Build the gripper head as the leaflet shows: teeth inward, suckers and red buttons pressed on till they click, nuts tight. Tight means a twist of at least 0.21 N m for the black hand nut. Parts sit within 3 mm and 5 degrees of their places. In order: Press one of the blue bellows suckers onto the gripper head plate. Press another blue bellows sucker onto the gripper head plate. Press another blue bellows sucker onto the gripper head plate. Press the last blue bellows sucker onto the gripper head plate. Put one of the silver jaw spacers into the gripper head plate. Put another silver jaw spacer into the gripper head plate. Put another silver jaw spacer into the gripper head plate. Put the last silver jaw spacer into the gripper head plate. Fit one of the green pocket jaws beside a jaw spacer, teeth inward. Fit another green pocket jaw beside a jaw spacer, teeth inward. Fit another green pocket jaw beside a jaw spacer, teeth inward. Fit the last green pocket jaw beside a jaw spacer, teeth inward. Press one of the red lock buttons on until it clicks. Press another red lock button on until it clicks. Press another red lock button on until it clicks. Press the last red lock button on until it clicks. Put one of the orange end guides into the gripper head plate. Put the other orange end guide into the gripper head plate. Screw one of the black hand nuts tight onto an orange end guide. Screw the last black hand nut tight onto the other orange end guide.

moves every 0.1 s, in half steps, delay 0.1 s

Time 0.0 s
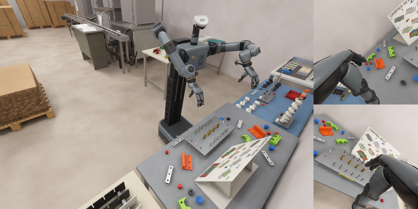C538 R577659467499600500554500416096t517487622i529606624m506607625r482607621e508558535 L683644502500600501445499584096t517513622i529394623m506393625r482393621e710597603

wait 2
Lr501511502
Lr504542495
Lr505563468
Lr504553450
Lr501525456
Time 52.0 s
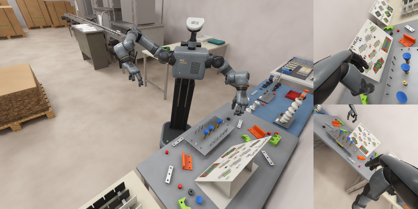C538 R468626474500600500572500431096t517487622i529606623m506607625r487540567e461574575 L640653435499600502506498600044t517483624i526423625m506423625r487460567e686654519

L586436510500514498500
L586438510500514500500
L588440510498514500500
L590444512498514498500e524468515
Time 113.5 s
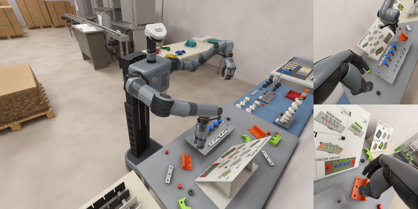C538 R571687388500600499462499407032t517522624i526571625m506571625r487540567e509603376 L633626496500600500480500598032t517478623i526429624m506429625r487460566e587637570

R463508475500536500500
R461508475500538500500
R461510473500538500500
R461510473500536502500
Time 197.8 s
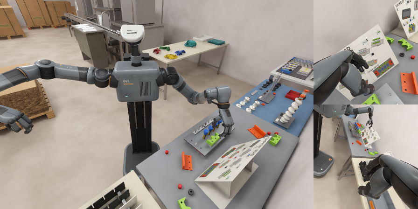C538 R352625365500600500599500488033t517522624i526571625m506571624r487540567e348591449 L589660387479598504456487589047t516485624i526422625m506421625r487460566e578665475

B500500426
B500500421
L500500500 B500500419
B500500417
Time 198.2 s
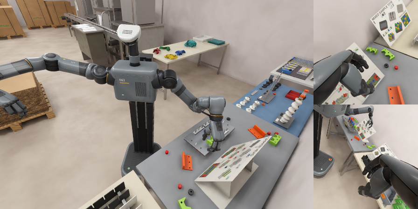C538 R326625398500600500593500464033t517522624i526571625m506571624r487540567e343591477 L561660361481598509480487597047t516485624i526422625m506421625r487460566e574665451

B500500416
B500500416
B500500417
B500500419
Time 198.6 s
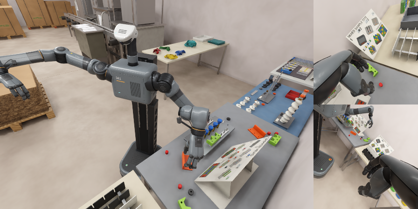C538 R309625437500600500581500442033t517522624i526571625m506571624r487540567e346591509 L529660342484598513505487599047t516485624i526422625m506421625r487460566e563665426

B500500421
B500500425
B500500430
B500500437
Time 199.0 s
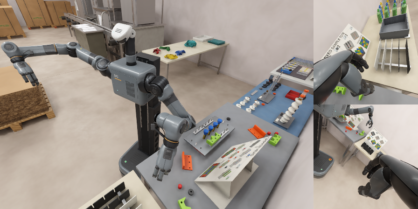C538 R303625474500600499566499425033t517522624i526571625m506571624r487540567e355591536 L496660333487598517527487596047t516485624i526422625m506421625r487460566e548665407

B500500443
B500500450
L502500500 B500500457
R500500498 B500500466
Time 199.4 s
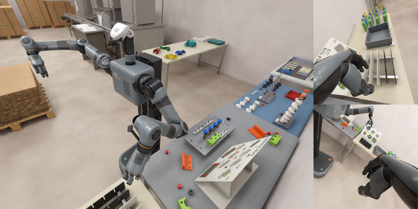C538 R304625498500600499555499417033t517522624i526571625m506571624r487540567e364591554 L474660331490598518540487591047t516485624i526422625m506421625r487460566e535665396

B500500474
R500500496 L502500498 B500500483
R500498494 L504500498500498500500 B500500492
B498500498
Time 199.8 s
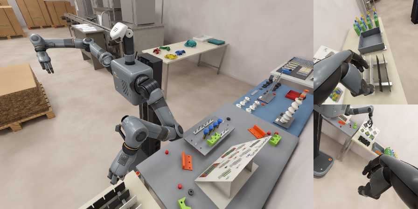C538 R305625509500600499549499413033t517522624i526571625m506571624r487540567e368592559 L464660331491598519546487588047t516485624i526422625m506421625r487460566e530665393

B492500501
B483500501
R506498506 B475500501
B468500500
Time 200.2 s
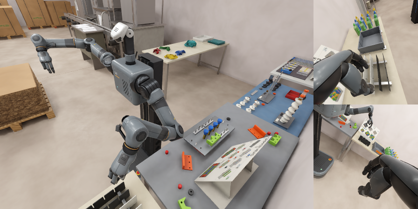C538 R309626512500600500549500413033t517522624i526571625m506571624r487540567e373592563 L469660335491598519545487588047t516485624i526422625m506421625r487460566e535665397

B461500500
B454500500
B448500500
B443500500
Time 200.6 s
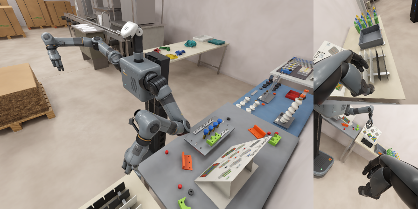C538 R324626525500600500549500413033t517522624i526571625m506571624r487540567e388592576 L483660347491598519545487588047t516485624i526422625m506421625r487460566e550665409

B438500500
B435500500
B432500500
B429500500
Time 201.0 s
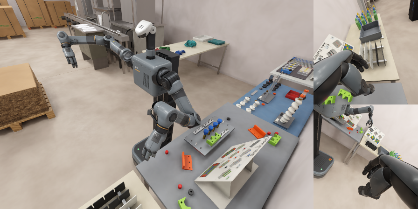C538 R346625543500600500549500413033t517522624i526571625m506571624r487540567e409592593 L505660365491598519545487588047t516485624i526422625m506421625r487460566e571665427

B427500500
B428500500
B428500500
B429500501
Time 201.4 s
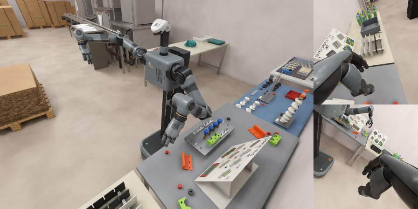C538 R367625560500600500549500413033t517522624i526571625m506571624r487540567e433592613 L526659382491598519545487588047t516485624i526422625m506421625r487460566e596665447

B432500501
B436500500
B439500500
B443500500
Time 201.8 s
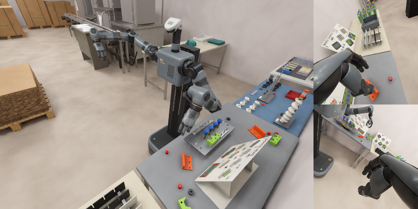C538 R392625580500600500549500413033t517522624i526571625m506571624r487540567e455591631 L551659403491598519545487588047t516485624i526422625m506421625r487460566e617665465

B449500500
B456500500
B462500500
B469500500
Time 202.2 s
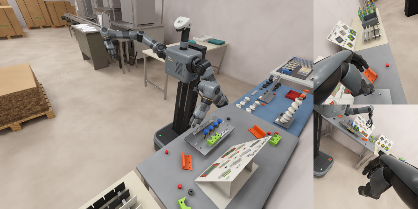C538 R407625593500600499549500413033t517522624i526571625m506571624r487540567e470591643 L567659415490598519545488588047t516485624i526422625m506421625r487460566e633665477

B477500500
B485500500
B492500500
B498500503
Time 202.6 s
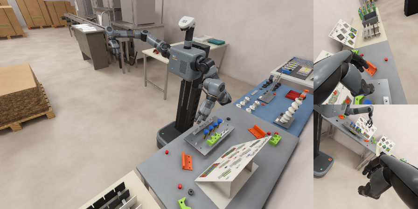C538 R413625598500600499549500413033t517522624i526571625m506571624r487540567e476591648 L572659420490598519545488588047t516485624i526422625m506421625r487460566e638665482

B501500511
B501500522
R500500496 L502500498 B500500534
L506500500 B500500544
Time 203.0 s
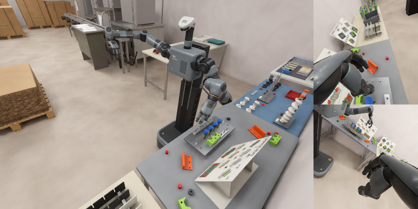C538 R411626590500600499553499415033t517522624i526571625m506571624r487540567e472592642 L578660419490598518541487590047t516485624i526422625m506421625r487460566e643665485

B500500552
R502498498 B500500559
B500500565
R500500498 L502500500 B500500571
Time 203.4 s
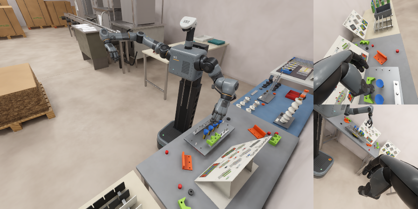C538 R411625559500600500568500426033t517522624i526571625m506571624r487540567e461592623 L607660422487598516524487596047t516485624i526422625m506421625r487460566e657665498

B500500576
R502498498 B500500580
B500500582
B500500582
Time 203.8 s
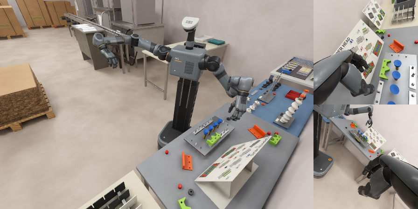C538 R417625525500600500581500441033t517522624i526571625m506571624r487540567e452592594 L636660431484598513504487599047t516485624i526422625m506421625r487460566e672665518

B500500581
B500500579
B500500576
B500500570
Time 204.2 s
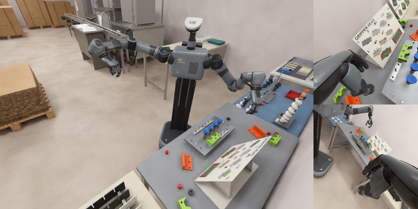C538 R435625484500600500594500465033t517522624i526571625m506571624r487540567e451592564 L671660451481598509478487597047t516485624i526422625m506421625r487460566e682665541

L500500500 B500500564
R498500502 B500500557
B500500549
B500500540
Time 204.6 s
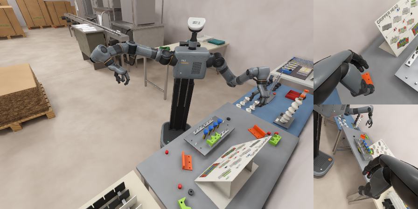C538 R453625461500600500598500482033t517522624i526571625m506571624r487540567e454592542 L691660469480598505462487591047t516485624i526422625m506421625r487460566e686665560

R498500502 L498500500 B500500530
B500500520
R498500502 L498498498 B500500509
R496500504 L498498498
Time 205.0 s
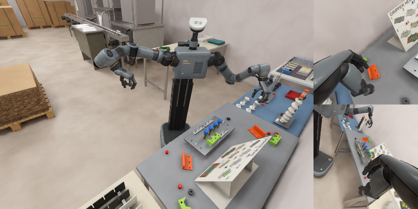C538 R460625453500600500599500488033t517522624i526571625m506571624r487540567e456592533 L698660477479598504456487589047t516485624i526422625m506421625r487460566e686665567

hold
hold
L500500500
R502500498
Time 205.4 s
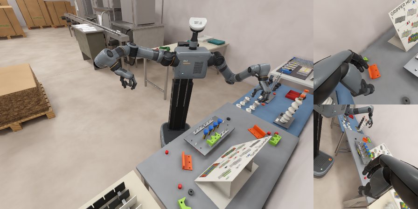C538 R459625453500600500599500488033t517522624i526571625m506571624r487540567e456591534 L697660476479598504456487589047t516485624i526422625m506421625r487460566e686665566

hold
hold
hold
L514500482500498498500t500504500i500496500m500496500
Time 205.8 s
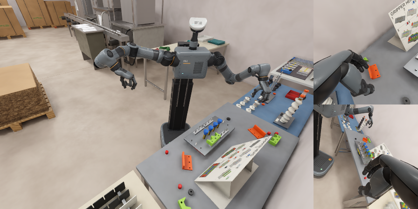C538 R459625453500600500599500488033t517522624i526571625m506571624r487540567e456592534 L697660476480598504456487589047t516485624i526422625m506421625r487460566e686665566

L529504463500496496500t500505500i500495500m500495500
L541520445498494494500
L549538435498494492500
L554550431498494490500
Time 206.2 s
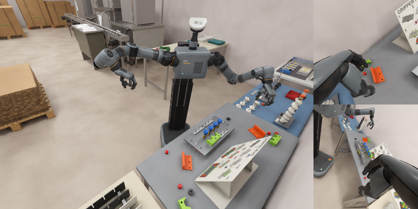C538 R460625453500600500599500488033t517522624i526571625m506571624r487540567e456592534 L705664466483599503452489587056t516489624i527417625m506417625r487460566e689662560

L556556429498492490500
L556560429498492490500
L554564431498492490500
L552568433496492490500
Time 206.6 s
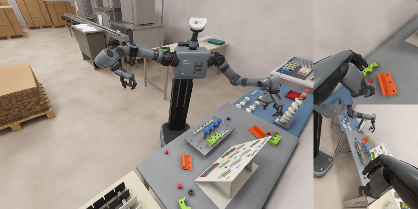C538 R460625453500600500599500488033t517522624i526571625m506571624r487540567e456592534 L718676451489599502447492584056t516490624i527417625m506417625r487460566e691661551

L550570433496494490500
L547574435498494490500
L545576439498492492500
L541582445498494492500
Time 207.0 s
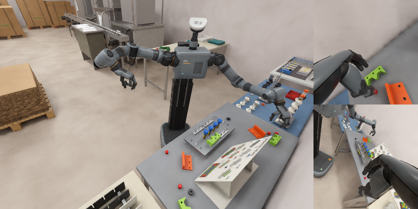C538 R460625453500600500599500488033t517522624i526571625m506571624r487540567e456592534 L730694436496600502442496581056t516490624i527417625m506417625r487460566e689660540

L535584451498496492500
L527578463498496494500
L517568476498496496500
L506556488498498496500
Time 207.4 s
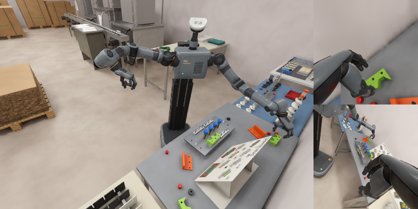C538 R460625453500600500599500488033t517522624i526571625m506571624r487540567e456592534 L735708429499600502440498580056t516490624i527417625m506417625r487460566e685660530

L502542496
L498524500
L500508500
hold
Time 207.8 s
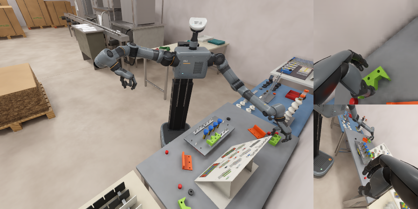C538 R460625453500600500599500488033t517522624i526571625m506571624r487540567e456592534 L735714429500600501440499580056t516490624i527417625m506417625r487460566e683661529

hold
L502504508
L506508516500498502500
L506514514
L502518506
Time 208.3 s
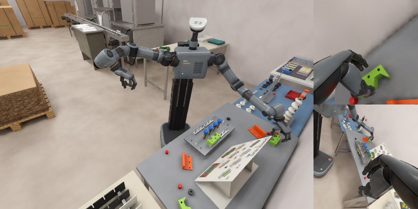C538 R460625453500600500599500488033t517522624i526571625m506571624r487540567e456592534 L736716431499600501439499579056t516490624i527417625m506417625r487460566e684662531

L498526500
L498528498
L500524500
L500518502
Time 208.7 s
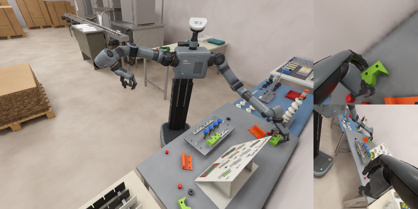C538 R460625453500600500599500488033t517522624i526571625m506571624r487540567e456592534 L736721431499600501439499579056t516490624i527417625m506417625r487460566e682663530

hold
L500504500
hold
hold
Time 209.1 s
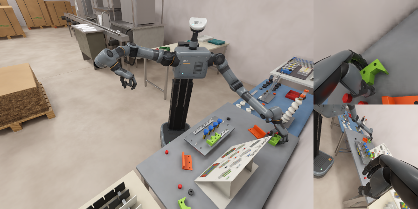C538 R460625453500600500599500488033t517522624i526571625m506571624r487540567e456592534 L736723431499600501439499579056t516490624i527417625m506417625r487460566e682663529

Lt500496500i500503500m500503500
Lt500494500i500505500m500505500
Lt500494500m500505500
Lt500495500i500505500m500505500
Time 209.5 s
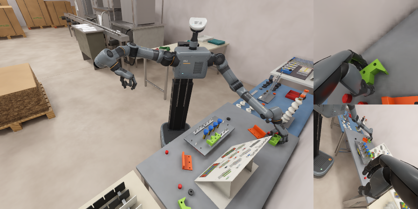C538 R460625453500600500599500488033t517522624i526571625m506571624r487540567e456592534 L736723431499600501439499579048t516485624i526421625m506421625r487460566e682663529

Lt500496500i500505500m500505500
Lt500497500i500505500m500505500
Lt500501500i500505500m500505500
Lt501495499i500502499m500502499
